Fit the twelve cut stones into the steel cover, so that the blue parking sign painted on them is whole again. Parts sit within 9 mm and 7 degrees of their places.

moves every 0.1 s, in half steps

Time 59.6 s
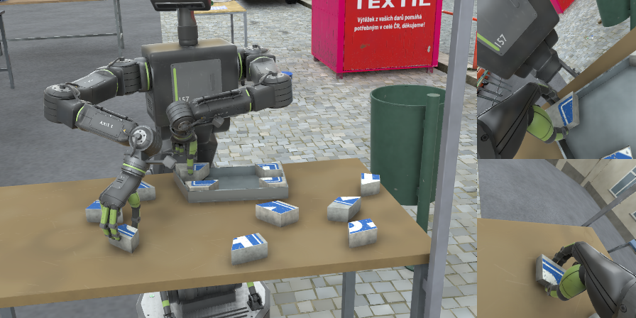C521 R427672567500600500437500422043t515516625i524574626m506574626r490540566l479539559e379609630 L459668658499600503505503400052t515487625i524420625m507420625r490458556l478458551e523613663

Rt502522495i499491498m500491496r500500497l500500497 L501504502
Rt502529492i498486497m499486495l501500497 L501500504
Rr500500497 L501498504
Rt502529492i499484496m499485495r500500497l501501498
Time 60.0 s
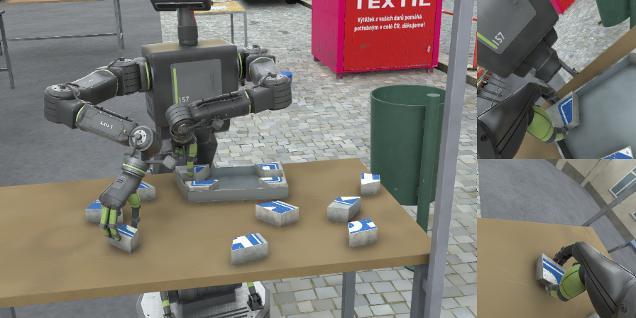C521 R427672567500600500437500422040t515519624i523574626m506574625r490540563l479539556e379609630 L459669658499600503505503400052t515487624i523420625m506420626r490457556l478458551e523614663

Rl500500498
Rr500500497l500500498
Rr500500497l500500498 L501498504t501484498i500508499m500508498
Lt501500500i500501500m500501500
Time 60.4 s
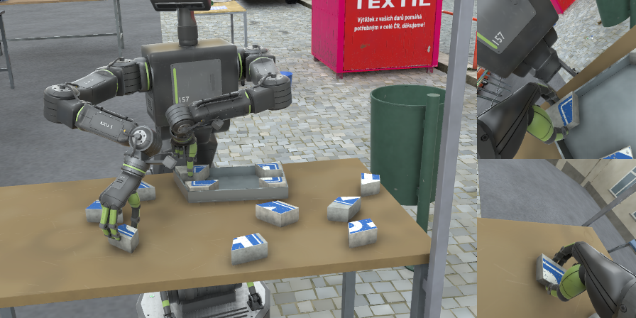C521 R427672567500600500437500422040t515519624i524574625m506574625r491540559l479540554e379609630 L459669658499600503505503400052t515487624i523420625m506420626r490457556l478458551e523614663

Rm500485496r499501498l500501498 L502498506t500502500i500498500m500498500
L501496508t500503500i500495500m500496500
Lt500507500i500491500m500491500r500501502l500501501
Rr500501499l500501499 L501494504i500494500m500493500r500503503l500502504
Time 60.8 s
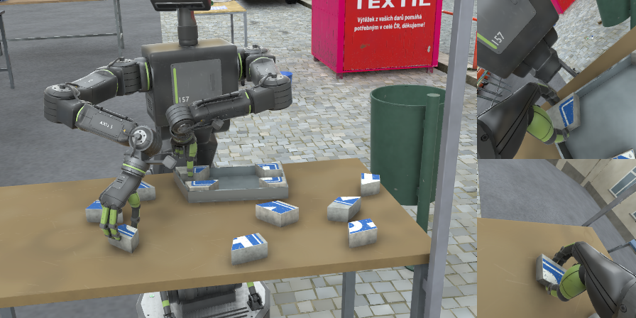C521 R427672567500600500437500422040t515519624i524574625m507574625r490541557l478541552e379609630 L459669659499600504505504400062t515492624i523415626m506416626r490457556l478459551e523614663

L503490503t500504500m500496500r500502506l500501503
L503484503500498500500t499500500r500501504l501501505
Rr500501499 L510468499500492500500t500496500i500501500m500502499r500500507l501501505
L520446491500484500500t500490500i500504500m500505499r500500503l501501503
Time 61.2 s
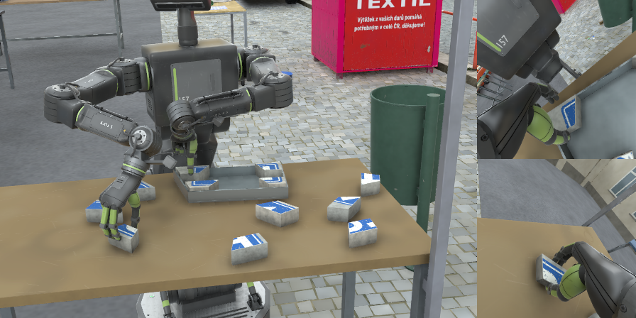C521 R427672567500600500437500422040t515519624i524573625m507574625r490542557l478542551e379609630 L460666659499600504507504400068t515495624i523412625m506412626r490460562l479461557e525613663

Re501502497 L540438482498470501500t500496500i500502500m500502500r500500503l500500503e554464511
Re501502497 L563444473498452501500t500501500i501500500m500499500r500500502e581466521
R503492501 L580458467500438500500i500498500e595480531
R503484503 L587476463500432500500e601488544
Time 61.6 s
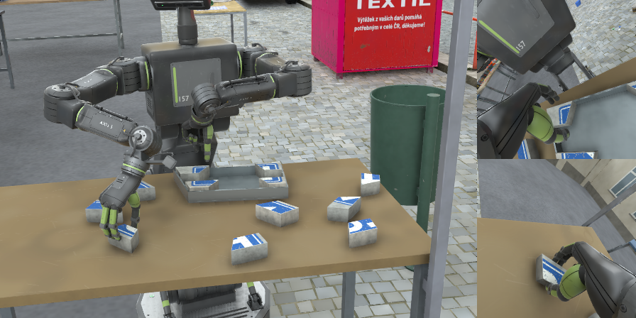C521 R427672567500600500437500422040t515519624i524573625m507574626r490542556l478542551e379609630 L471654653498600502539503408064t515492625i524413625m506413625r490460566l479461560e541607667

R512466511500496500500e500488500 L590486461499430498500i500499500e594494549
R523444524500492500500 L588488462499430498500t500501500e585496552
R545426540498488501500 L588486462499430498500e577494554
R570434563501482502500 L590494461499430498500e570492557
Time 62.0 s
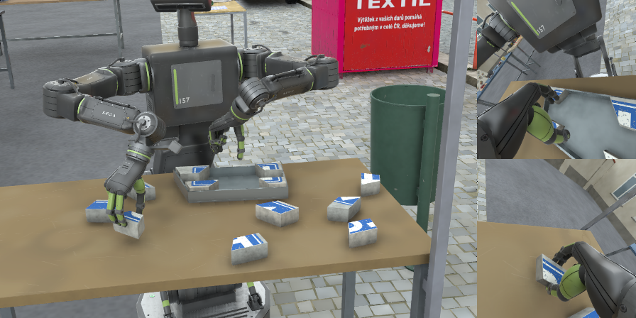C521 R432662572500600500441500419040t515519624i524573625m507574626r490542556l478542551e379605631 L491652644498600501580502440066t515493625i524413625m506413625r490460566l479461560e560605679

R591448577500478500500 L590496459499430498500
R599474587500474500500 L590500461499430498500
R601488588500472500500e552488487 L588500460499430498500
R602496590500472500500e563490485 L588504460499432498500
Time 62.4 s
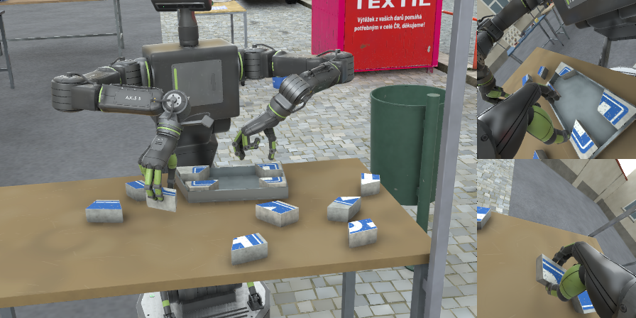C521 R452656589500600499458499409040t515518624i524573625m507574626r490542556l478542551e387601628 L510652634498600500599502489066t515494625i524413625m506413625r490460566l479461560e573604692

R602496590502474499500t504529492m499485495r500501500e573494486 L588506460499432498500
R601496588502474499500e578498489 L588506460499430498500
R601498588500472500500e586500492 L588510460499430498500
R599496589500472500500e590498497 L586512461499430498500
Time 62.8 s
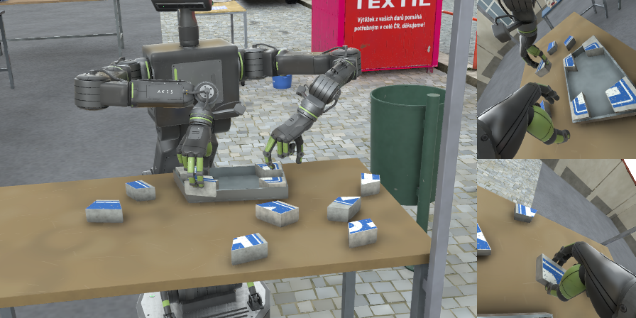C521 R474656609500600499477499403040t516518624i524573625m506573625r490543556l478542551e404600626 L530654625499600500592501540066t515494625i524413625m506413625r490460566l479461560e580603702

R599498589500472500500e594500502 L578510463499436498500
R599502587502474499500e598502509 L566510470501446497500
R590504580501476497500e587502513 L546506478499462498500
R575506568499478498500 L523502488499478498500
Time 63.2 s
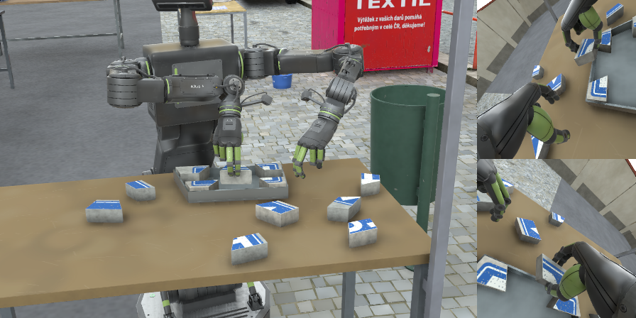C521 R496657627499600500496500400040t516518624i524573625m506573625r490543556l478542551e424600628 L545656618499600500569501573066t515494625i524413625m506413625r490460566l479461560e582602706

R553504550500484500500 L509498495499490498500
R529502528500492500500
R510500511499496498500
hold
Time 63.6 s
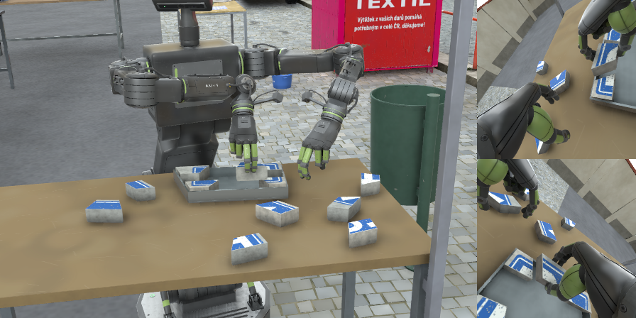C521 R504658634499600499504499400040t516518624i524573625m506573625r490543556l478542551e432601630 L546656617500600500565500576066t515494625i524413625m506413625r490460566l479461560e582602707

hold
hold
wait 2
Rt501529492
R494496500 L494498500
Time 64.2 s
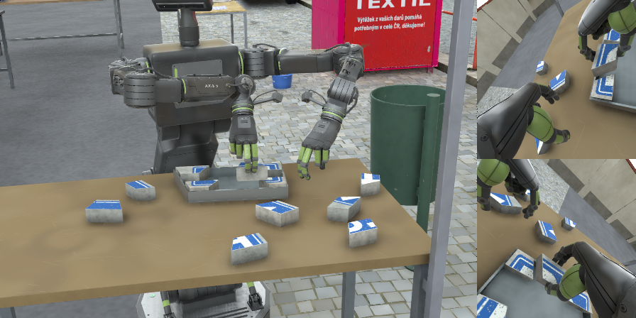C521 R504658634500600499504499400040t516518624i524573625m506573625r490543556l478542551e432601630 L546656617500600500565500576066t515494625i524413625m506413625r490460566l479461560e582602707

hold
R496496499
hold
hold
R497498503
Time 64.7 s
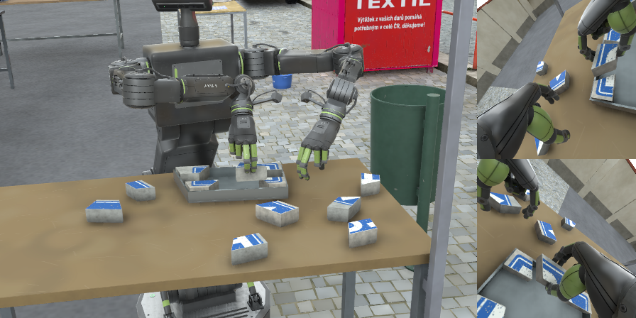C521 R503658634500600499504499400040t515518624i524573625m506574625r490543556l478542551e431601630 L546656617500600500565500576066t515494625i524413625m506413625r490460566l479461560e582602706

R499502503501500502500
R499510503
R499516503
R499522503496500499500
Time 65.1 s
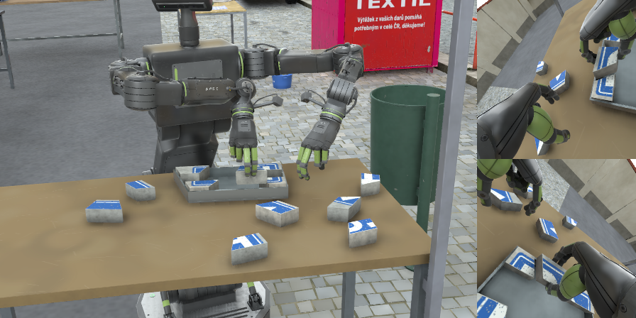C521 R504661634499600499504500400040t515518624i524573625m506574625r490543556l478542551e432603630 L546656617500600500565500576066t515494625i524413625m506413625r490460566l479461560e582602706

R499526503492500501500
R499528504489500499500
R500524506487500498500
R499520504489500499500e517504507
